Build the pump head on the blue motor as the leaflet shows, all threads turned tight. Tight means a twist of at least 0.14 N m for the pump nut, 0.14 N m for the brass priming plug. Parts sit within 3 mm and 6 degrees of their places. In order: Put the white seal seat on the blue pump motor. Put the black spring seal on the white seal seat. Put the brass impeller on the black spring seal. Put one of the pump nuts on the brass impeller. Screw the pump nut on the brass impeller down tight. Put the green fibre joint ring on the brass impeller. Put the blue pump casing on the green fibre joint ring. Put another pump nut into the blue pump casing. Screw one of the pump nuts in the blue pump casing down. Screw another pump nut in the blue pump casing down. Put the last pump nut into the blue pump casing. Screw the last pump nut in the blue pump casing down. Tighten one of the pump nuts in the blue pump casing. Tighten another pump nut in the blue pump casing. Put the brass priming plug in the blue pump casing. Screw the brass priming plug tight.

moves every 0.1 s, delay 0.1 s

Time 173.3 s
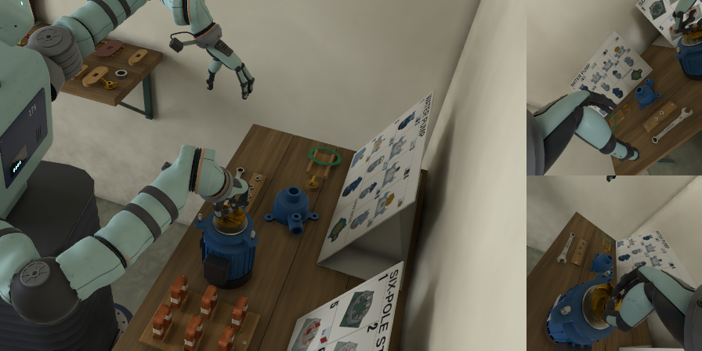C541 R496687434500600500579500562003t514527590i516549592m506537558e433654361 L490665510500600500404500528072t513503604i520418605m505418605e432634582

R499499498500521499500
R499499498500522499500m500500498
R499499498500522500500
R499499498500521500500
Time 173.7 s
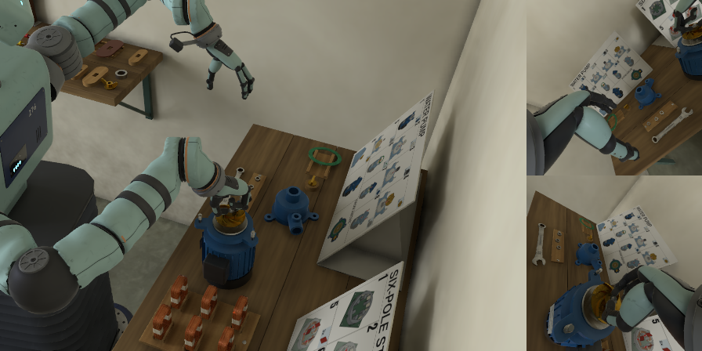C541 R496687433500600500595500532003t514527590i516549592m506537555e434649363 L490666510500600500404500528072t513503604i520418605m505418605e432635582

R499499498500521500500m500501498
R498499498500521500500
R498499498500521500500
R498499498500522500500
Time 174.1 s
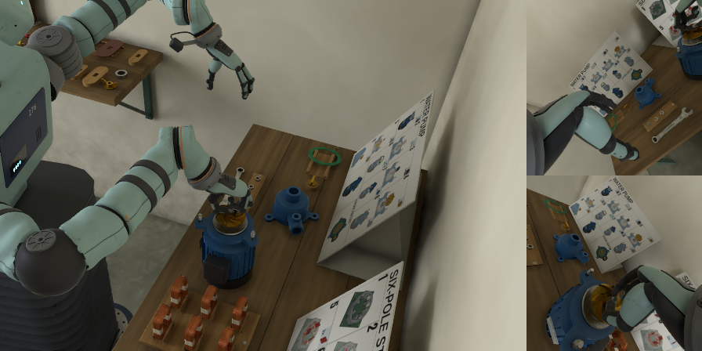C541 R496687433500600500600500501003t514527590i516549592m506538553e436644368 L490666510500600500404500528072t513503604i520418605m505418605e432634582

R498499498500522500500
R498499498500520500500
R498498498500512500500
hold
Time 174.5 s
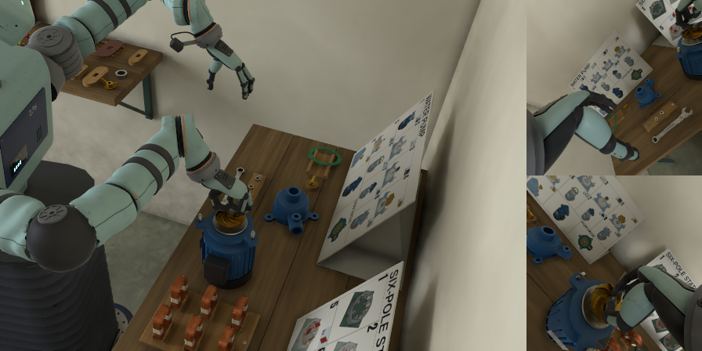C541 R496687433500600499595500470003t514528590i516549592m506538553e438639373 L490666510500600500404500528072t513503604i520418605m505418605e432634581

hold
R498499498501509500500
R498499498501517500500
R498498498500520500500
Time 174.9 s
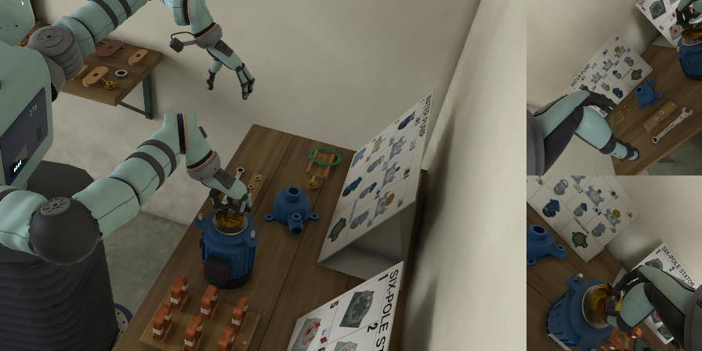C541 R496687433500600500592500460003t514527590i516549592m506538553e439637376 L490666510500600500404500528072t513503604i520418605m505418605e432634582

R498498498500520500500
R498499498500520500500
R498499498500519500500
R498498498500512500500
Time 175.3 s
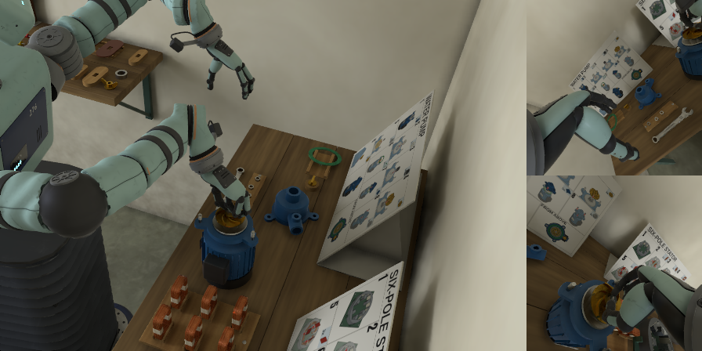C541 R496687433500600500576500435003t514527590i516548592m506538553e441632385 L490666510500600500404500528072t513503604i520418605m505418605e432634581

hold
hold
Rt504516491
hold
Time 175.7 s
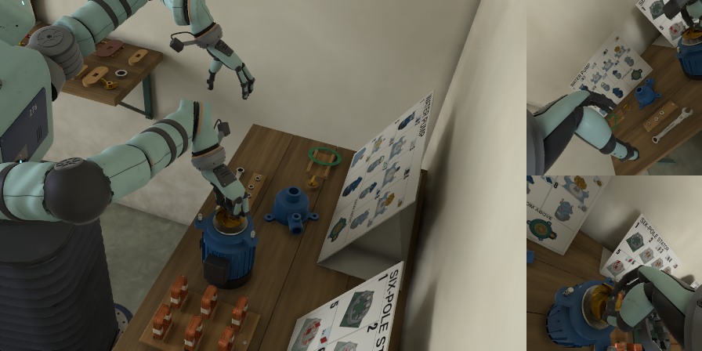C541 R496687433500600500571500429003t513527590i516548592m506538553e441631386 L490666510500600500404500528072t513503604i520418605m505418605e432634581

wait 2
Rt504514493i502487492
Rt502506497i501494497
Rt500499500i500501500
hold
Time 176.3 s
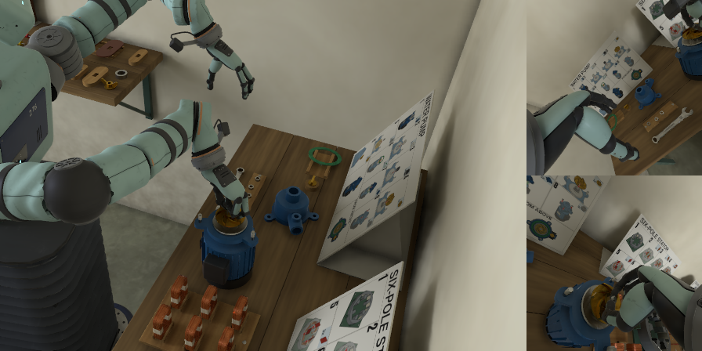C541 R496687433500600499571500429004t514527590i516548592m506538553e441631386 L490666510500600500404500528072t513503604i520418605m505418605e432634581

R499499499t499498500i499502500
Rt500498500i500503500
Rt499495501i499505500
Rt500495501i499505500m500499504
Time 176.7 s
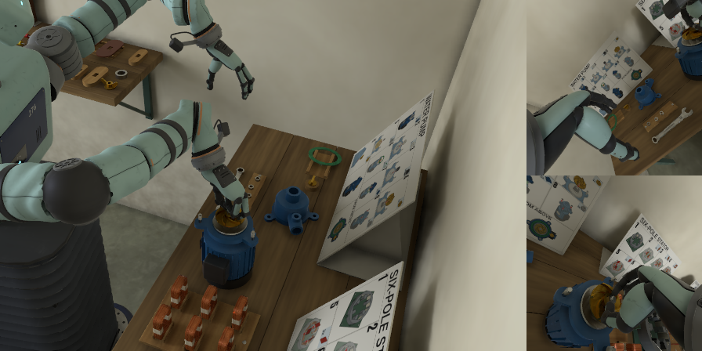C541 R496687433500600500571500429009t514524591i516552592m506538553e441631386 L490666510500600500404500528072t513503604i520418605m505418605e432634582

Rt500497500i499504500m500498506
Rt501500499m500498506
R498499499500499500500m500500505
R498499499500489500500t501502500m500501504
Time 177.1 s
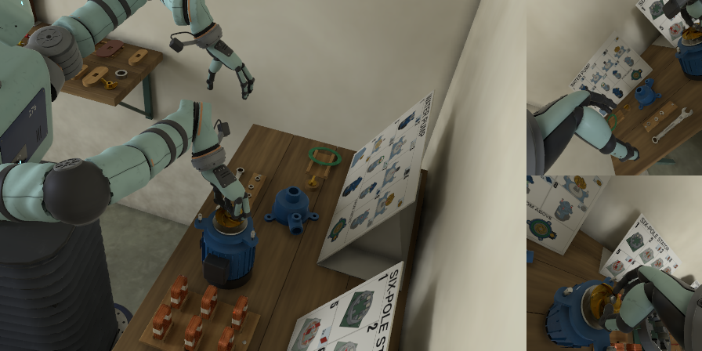C541 R496687433500600500571500430012t514522590i515556592m506536559e441631386 L490666510500600500404500528072t513503604i520418605m505418605e432634582

R499498499500475500500
R499498499501468500500t500501500
R499499499501467500500
R499499499500467499500
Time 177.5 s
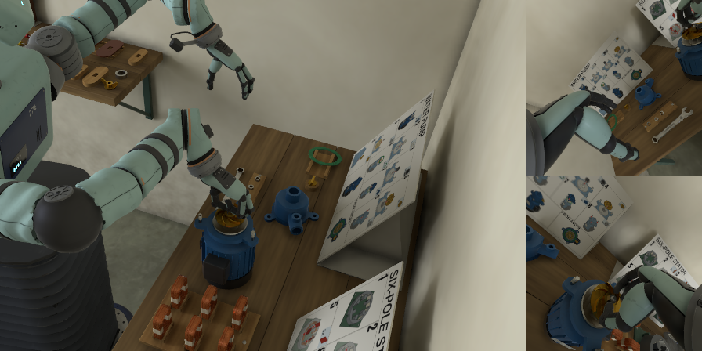C541 R496687433499600500594500467011t515523591i515556592m506537562e438639374 L490666510500600500404500528072t513503604i520418605m505418605e432634582

R499499500501467499500
R499499500501467500500
R500499500500466500500
R500499500501467500500
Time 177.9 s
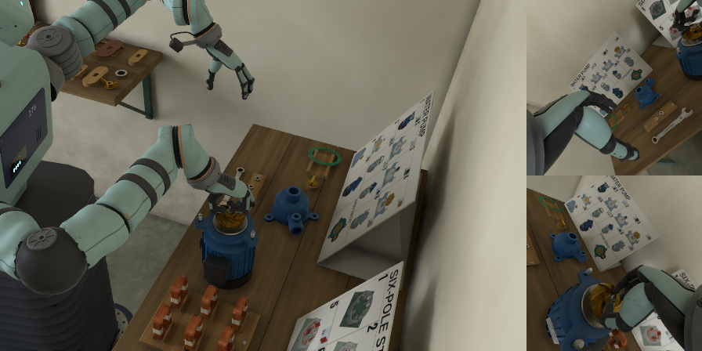C541 R496687433500600499598500518011t515523590i515556592m506537562e435647365 L490665510500600500404500528072t513503604i520418605m505418605e432634582

R499499500501468500500
R499499500501478500500
hold
R499499500500499500500
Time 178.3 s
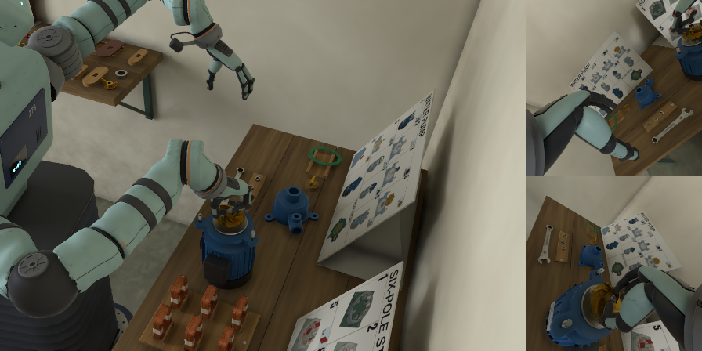C541 R496687433500600500588499548011t515523590i515556592m506537562e433652361 L490666510500600500404500528072t513503604i520418605m505418605e432634582

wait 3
Ri499500500
hold
hold
Rt500504500i500496500
Rt500505500i500495500
Ri501495500
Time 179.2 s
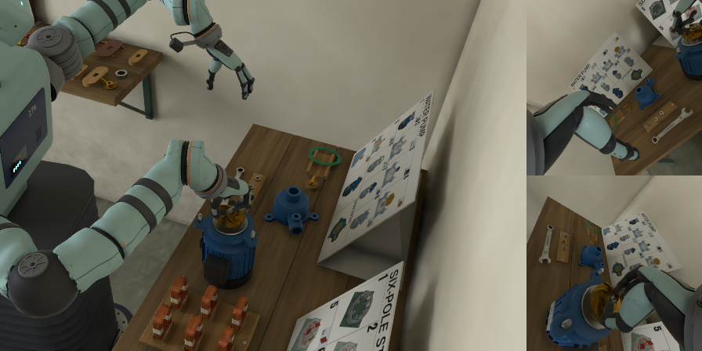C541 R496687433500600500588500548009t514524590i515554592m506537562e433652362 L490666510500600500404500528072t513503604i520418605m505418605e432634582

Rt500499500i501495500
Rt500497500i501495500
R499499500i500495500
Rt500504498i500496498
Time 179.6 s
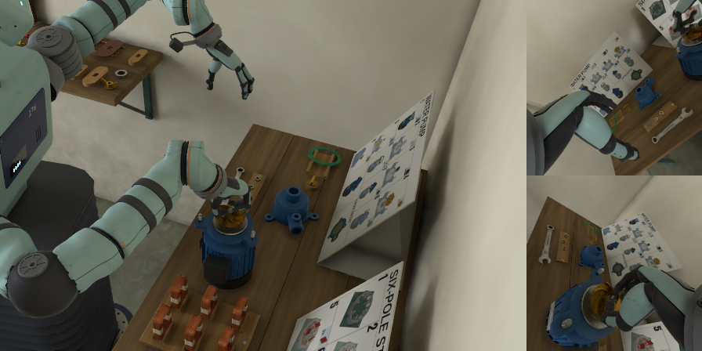C541 R497687433500600500588500548006t514524591i516549592m506537562e433652362 L490666510500600500404500528072t513503604i520418605m505418605e432634582

Rt501511495i502491494m500500497
Rt502517492i503487491
Ri503487491
R498499500500503500500t502517492i503485490m500500497
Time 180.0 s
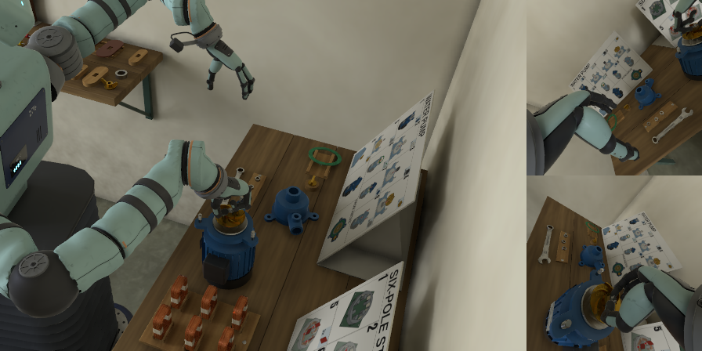C541 R497688433500600500588500548004t515526590i516548591m506537560e433652362 L490666510500600500404500528072t513503604i520418605m505418605e432634582

R498499499500512500500
R499499499500520500500m500500497
R499499499500522500500m500500497
R498499498500522500500
